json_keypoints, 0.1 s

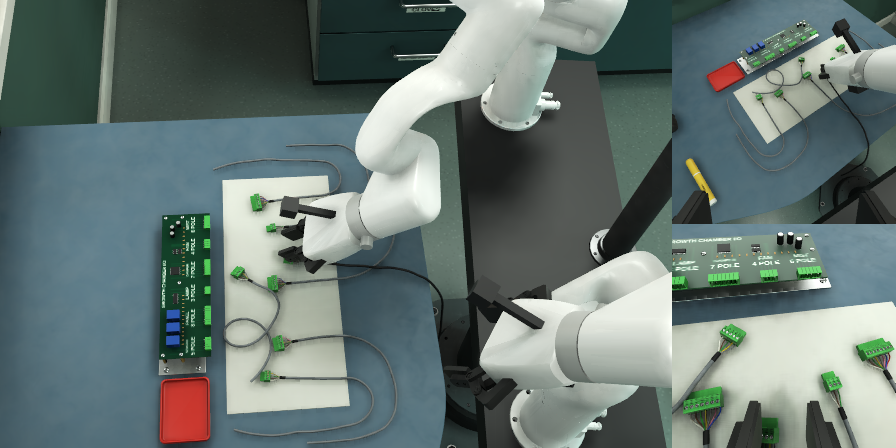R 487 77 45, 69 -9 -72, -7 -100 6, 30. L 259 358 318, 57 -31 -76, -49 -87 -2, 89. Camera 467 739 1249, -3 -50 -86, -100 -2 5
{"right": {"points": [404.8, 87.6, 131.2, 489.2, 101.7, 43.3, 485.5, 51.5, 46.2]}, "left": {"points": [190.6, 394.6, 409.3, 232.3, 310.4, 316.9, 285.6, 405.4, 318.7]}}

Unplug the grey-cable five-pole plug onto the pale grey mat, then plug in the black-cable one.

{"right": {"points": [404.6, 87.6, 129.8, 489.0, 100.9, 41.9, 484.7, 50.7, 44.6]}}
